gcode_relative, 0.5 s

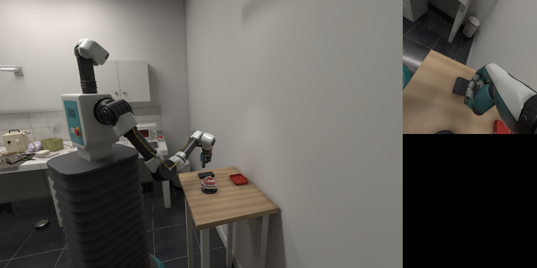R 464 -305 929, -13 -4 -99, 75 65 -13, 0, tips 17 37 106, 19 53 107, 6 45 65, -10 42 58, -22 41 53. Base. Camera -430 -959 1441, 78 58 -25, 59 -81 -2

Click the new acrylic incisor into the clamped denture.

G91 G1 X-27.8 Y-25.1 Z19.0 A-7.4 B1.6 C-18.7 S0.0
